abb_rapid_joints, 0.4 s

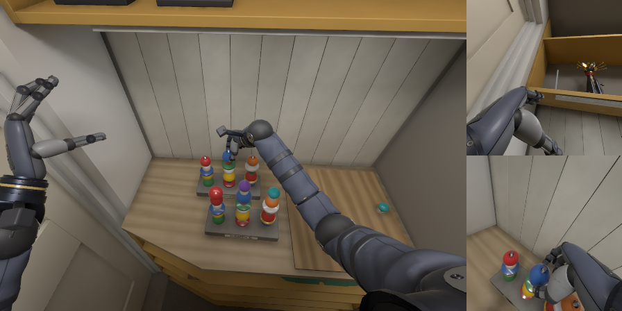R joints 32 14 -21 85 21 -70 30, 647 -139 219, 2 29 -96, 100 -8 0, 27, tips 15 17 124, 16 74 125, 6 45 63, -10 43 56, -22 41 51. L joints 4 34 -4 132 -11 -10 89, 517 183 554, 72 -69 -3, -41 -39 -82, 96, tips 15 12 123, 21 -106 124, 4 -106 125, -13 -107 122, -28 -104 102. Torso joints 896. Camera 127 -20 787, 66 -17 -73, -25 -97 0
T_ROB_R: MoveAbsJ [31.7,13.7,-20.8,84.9,21.1,-69.9,30.4], vmax, fine, tool0;
T_ROB_R: g_MoveTo 27.2;
T_ROB_R: Set_thumb [15.0,17.2,124.2];
T_ROB_R: Set_index [15.5,73.9,125.4];
T_ROB_R: Set_middle [6.4,45.0,62.6];
T_ROB_R: Set_ring [-10.0,43.1,56.0];
T_ROB_R: Set_little [-22.1,41.4,50.8];
T_ROB_L: MoveAbsJ [3.5,33.7,-4.4,131.6,-11.1,-10.2,88.6], vmax, fine, tool0;
T_ROB_L: g_MoveTo 96.0;
T_ROB_L: Set_thumb [15.1,12.0,123.1];
T_ROB_L: Set_index [21.1,-105.7,124.2];
T_ROB_L: Set_middle [4.0,-106.2,125.3];
T_ROB_L: Set_ring [-12.5,-106.9,121.5];
T_ROB_L: Set_little [-28.1,-104.4,102.2];
Set_torso [896.4];

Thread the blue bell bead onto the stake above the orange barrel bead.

T_ROB_R: MoveAbsJ [31.4,14.0,-20.7,85.5,21.1,-70.4,30.4], vmax, fine, tool0;
T_ROB_R: g_MoveTo 26.0;
T_ROB_R: Set_thumb [15.5,16.6,124.3];
T_ROB_R: Set_index [15.4,74.0,125.5];
T_ROB_R: Set_ring [-10.2,42.6,55.8];
T_ROB_R: Set_little [-21.6,41.5,51.1];
